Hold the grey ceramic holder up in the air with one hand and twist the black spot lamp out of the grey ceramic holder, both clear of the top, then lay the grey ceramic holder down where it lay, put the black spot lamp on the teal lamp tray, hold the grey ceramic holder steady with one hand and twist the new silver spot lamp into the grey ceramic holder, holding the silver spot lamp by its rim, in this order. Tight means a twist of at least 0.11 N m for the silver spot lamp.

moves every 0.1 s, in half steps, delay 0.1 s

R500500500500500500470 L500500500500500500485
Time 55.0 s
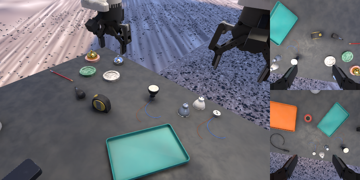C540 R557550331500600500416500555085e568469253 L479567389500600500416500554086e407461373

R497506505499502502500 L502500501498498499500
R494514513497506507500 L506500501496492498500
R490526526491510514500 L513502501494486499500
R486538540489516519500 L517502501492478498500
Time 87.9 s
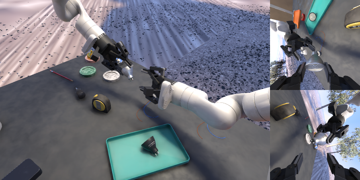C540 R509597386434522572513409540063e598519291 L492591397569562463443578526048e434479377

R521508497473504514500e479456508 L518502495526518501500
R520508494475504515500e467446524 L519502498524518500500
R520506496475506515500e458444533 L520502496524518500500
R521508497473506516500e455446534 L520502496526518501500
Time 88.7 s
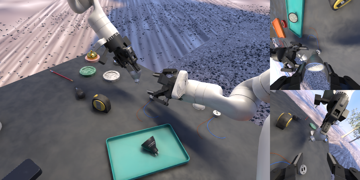C540 R518600384433536565536439570063e581499303 L500592395559576472457559568048e436476363

R522508495473506516500e453476540 L520502494528520502500
R524508496470506517500e454482542 L521500497529520500500
R524508496469506519500e454488542 L520502494529520500500
R524508496469506519500e458496542 L521502497530520501500
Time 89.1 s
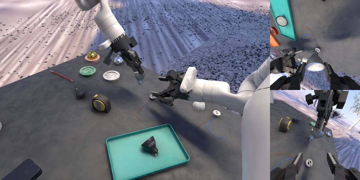C540 R523602383431540561545458579063e573495309 L504593394555581478467544583048e437476357

R522510495470506517500e475502530 L522502495530520501500
R522510495470506517500e490508517 L521502497529520500500
R522512495470506517493 L521502497529522500500
R513524500475504515500 L521502497530520501500
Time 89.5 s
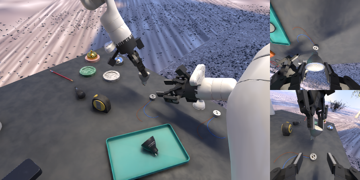C540 R528604382428544554553485583063e567495316 L509593393552585489482524595048e437475350

R497542507484502510500 L520502494529520500500
R487548509 L518500495522516499500
R486538511499500502500 L512500499515510501500
R493524506 L505500498508506502500
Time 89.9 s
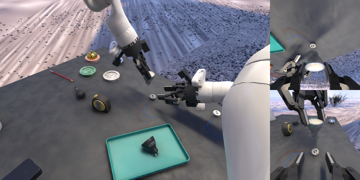C540 R528611383426545549555500583056e568502321 L513594392550586498496504600048e438476343

R497510501
R502502501
L500500500
hold
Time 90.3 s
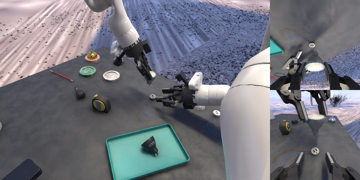C540 R527614383426545549555500583056e569505322 L514594392550587500499500600048e438476342

hold
R493506506500500500489 L509510495
R484512510 L517520488
R478518514 L521528483502500501500
R479518517 L523530484
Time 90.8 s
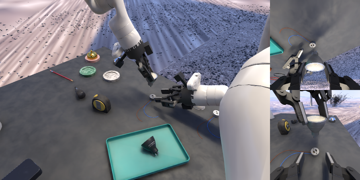C540 R526616384426545549555500583054e568506323 L516596391550587500499501600048e440477342

R481518513 L516528490
R484512510 L504526495
R492506507 L502520501
R494502504 L499520502
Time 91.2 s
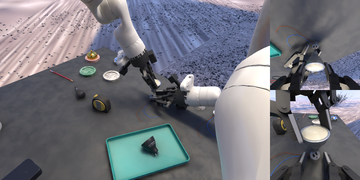C540 R522620387426545549555500583045e567509326 L519602389550587501499500600048e443481341

L500512500
hold
R500500500
R500500500500500500475
hold
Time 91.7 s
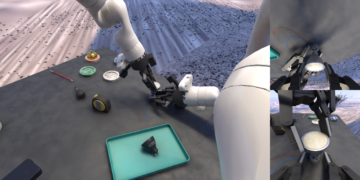C540 R521620388426545549555500583045e567509327 L519605389550587501499500600048e445482342

hold
hold
hold
hold
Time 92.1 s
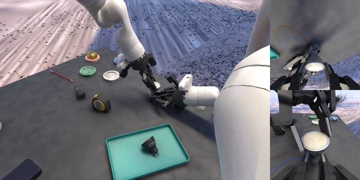C540 R521620388426545549555500583027e567509327 L519605389550587501499500600048e445482342

hold
hold
R500500500500500500490
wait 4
L498504499
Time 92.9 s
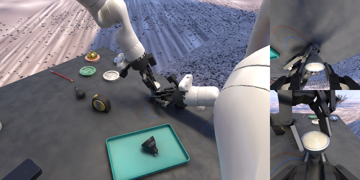C540 R521620388426545549555500583027e567509327 L519605389550587501499500600048e445482342

L497508501
L497510501
L499508502
L500508500
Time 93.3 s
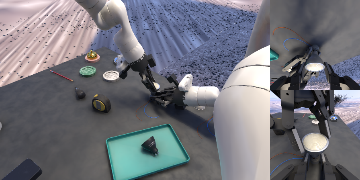C540 R521620388426545549555500583027e567509327 L519606389550587501499500600048e445483342

L500510500
L498510499
L498510499
L500508500
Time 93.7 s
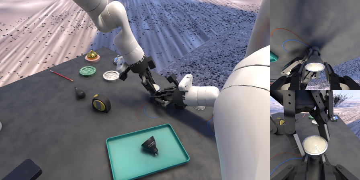C540 R521620388426545549555500583027e567509327 L519608389550587501499500600048e446484343

hold
L500504500500500500500
hold
hold
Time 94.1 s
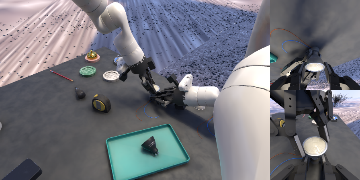C540 R521620388426545549555500583027e567509327 L519609389550587501499500600048e446484343

L500502500500508500500e505506504
L500502500500518500500
L502502501500526500500
L502502501500532500500
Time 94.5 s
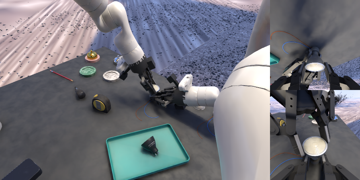C540 R521620388426545549555500583027e567509327 L519609389549587495511500599048e447485347

L502502501500536500500
R500500500501500498500 L500502500500538500500
L500502500500536500500
L500502500500536500500
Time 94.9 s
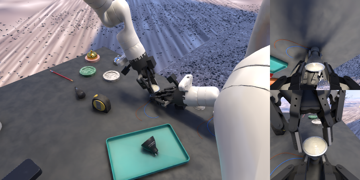C540 R521620388426545550556500583027e567509326 L519609389547587483536500593048e448487354

L502502501500536500500
L502502501498536499500e512524535
L502502501499536497500e513526533
L502502501501536498500
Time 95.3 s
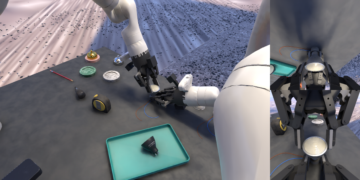C540 R521620388426546549556500583027e567509326 L519609389540587470560500580048e450491361

L502502501500536500500
L502502501500538500500
L499502502500538500500
L500502500500534500500
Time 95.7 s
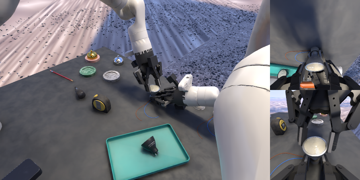C540 R521620388426546550556500583027e567509326 L519609389530587460581500559048e452497369

L500502500500526500500
L500502500498516499500
L500502500500508500500
L500502500500504500500
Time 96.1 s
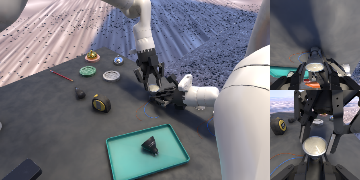C540 R521620388427546550556500583027e567509326 L519609389523586455589500546048e454502374

hold
hold
L501498498500500500500
L501496498
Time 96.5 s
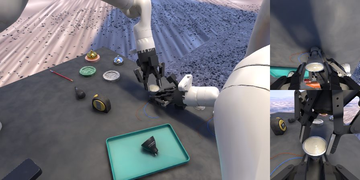C540 R521620388426546550556500583027e567509326 L519609389523587456589500545048e454503374

L501496498500500500500
hold
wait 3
L501494498
hold
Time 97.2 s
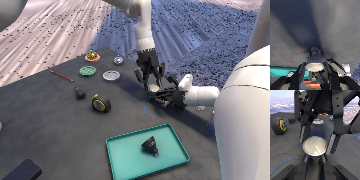C540 R521620388426545550556500583027e567509326 L519609389523587456589500546048e454502373

hold
hold
L503498499
L503500499498500499522
hold
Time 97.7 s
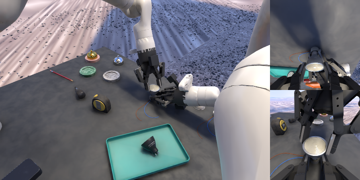C540 R521620388426545550556500583027e567509326 L520609389523587456589500546048e454502373

L498500499
hold
hold
hold
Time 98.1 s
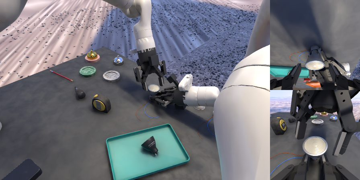C540 R521620388426546550556500583027e567509326 L520608389524586455589499546070e454502373

hold
hold
R500500500500500500533
hold
hold
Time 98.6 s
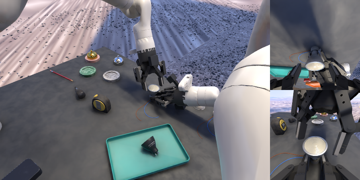C540 R521620388426546550556500583027e567509326 L519608389524586455589500546071e454502374

hold
hold
hold
L500498500
L497488505
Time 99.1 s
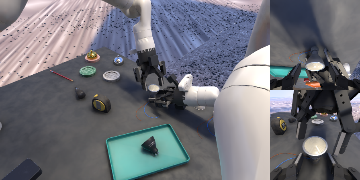C540 R521620388426546550556500583060e567509326 L519609389523586455589500546071e454502374

L495472511
L493454519
R501500498 L490444522
R510494494 L489434524e484476501
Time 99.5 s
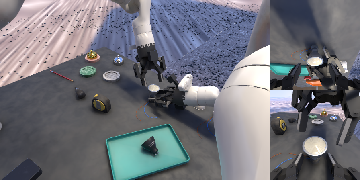C540 R521620388426546550556500583060e567509326 L518603391524586455589499546071e452500374

R519486487 L489426519
R532474480 L491416515
R537466473 L491416520
R541458473 L492434516
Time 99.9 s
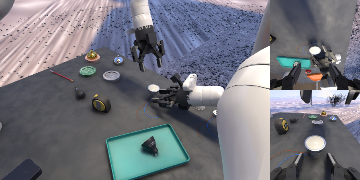C540 R526616384426546550556500583060e569505322 L516584396524586456589499546070e446492376

R538450476 L497460507
R536438475 L497486501
R533432476 L499496502
R526446483 L500500500
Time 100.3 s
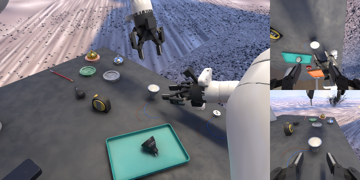C540 R534606379426546550556499583060e569498316 L515576398524586456589499546070e445491376

R513468491
R506486496
R503496499
hold
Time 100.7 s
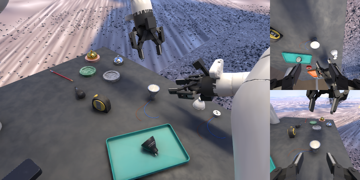C540 R538597377426546550556499583060e568492312 L515576398524586455589500546071e445491377

hold
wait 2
L499502502
R500500500
hold
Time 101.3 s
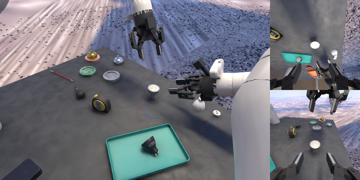C540 R538597377426546550556500583060e568492312 L515577398524586455589500546070e445491377

hold
hold
hold
L500500500
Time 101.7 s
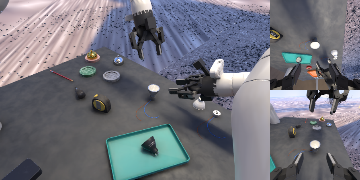C540 R538597377426546550556500583060e568492312 L515577398523586455589500546071e445491377

hold
hold
hold
hold
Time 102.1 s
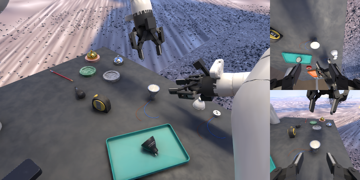C540 R538597377426546550556500583060e568492312 L515577398523586455589500546071e445491377

done
